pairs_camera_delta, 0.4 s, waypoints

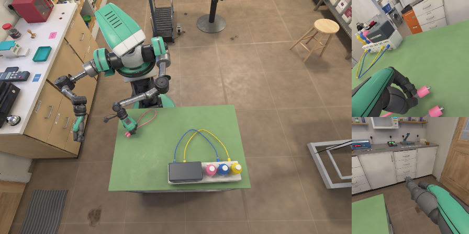R -522 118 992, 47 71 52, -64 68 -35, 0, tips 64 95 79, 23 80 105, 4 84 111, -13 79 106, -31 68 92. L -314 110 1163, 1 54 84, -71 -59 39, 2, tips 15 -35 125, 24 -53 126, 7 -51 125, -10 -41 59, -21 -40 53. Base. Camera 1120, -6 -45 -89

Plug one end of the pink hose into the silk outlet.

R: position x=+0 y=+0 z=+0 thumb thumb_x=+1 thumb_y=+0 thumb_z=+0 index index_x=+0 index_y=+0 index_z=+0 ring ring_x=+0 ring_y=+0 ring_z=+0 little little_x=+0 little_y=+0 little_z=+0 | L: position x=+17 y=-10 z=-14 rotation rx=-0.7 ry=-3.1 rz=-1.5 grip=-2 thumb thumb_x=+1 thumb_y=-17 thumb_z=-5 index index_x=-2 index_y=+7 index_z=-3 middle middle_x=-1 middle_y=+7 middle_z=-3 ring ring_x=+0 ring_y=-1 ring_z=-2 little little_x=+0 little_y=+0 little_z=-1 | base forward=+0 left=+0 turn_left=+0.0
